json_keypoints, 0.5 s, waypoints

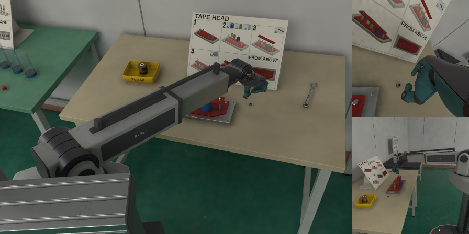R 573 -579 63, 0 2 -100, 66 -75 -2, 9, tips 18 28 104, 18 68 105, 7 36 87, -9 32 78, -18 32 70. Base. Camera -508 -346 1058, 70 6 -71, -1 -100 -10
{"arm": {"points": [573.5, -581.6, 182.9, 563.7, -568.6, 63.2, 582.8, -590.4, 62.7], "thumb": [17.6, 28.0, 103.6], "index": [17.6, 67.8, 105.1], "middle": [6.6, 36.2, 86.8], "ring": [-8.7, 31.6, 78.3], "little": [-18.4, 31.9, 70.1]}, "base": [0.0, 0.0, 0.000]}

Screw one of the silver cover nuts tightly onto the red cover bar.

{"arm": {"points": [573.2, -579.7, 120.5, 565.5, -569.7, 0.6, 580.6, -587.7, 0.4], "thumb": [17.8, 30.3, 103.4], "index": [18.4, 63.2, 103.9], "middle": [5.6, 36.2, 86.8], "ring": [-8.8, 30.9, 77.5], "little": [-18.1, 32.2, 69.9]}}
